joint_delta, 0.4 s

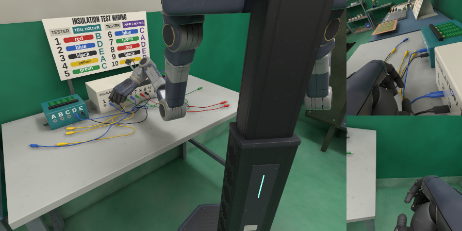R joints 67 29 -32 99 55 -97 -12, 443 -338 154, -4 40 -91, 100 9 0, 12, tips 17 28 106, 17 66 108, 6 43 74, -10 40 66, -21 39 59. L joints 31 17 -9 89 -50 -103 110, 359 516 80, 15 40 -90, 75 -64 -16, 12, tips 17 -28 106, 17 -66 108, 6 -44 74, -10 -40 66, -21 -39 60. Torso joints 662. Base. Camera -599 273 532, 87 -3 -50, -6 -100 -3

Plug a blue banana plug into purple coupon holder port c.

R500500500500500500500501i500500500m500500499r500500500l500500500 L651521560485532591430501t500500500i500500500m500500500r500500500l501500499 B500500500
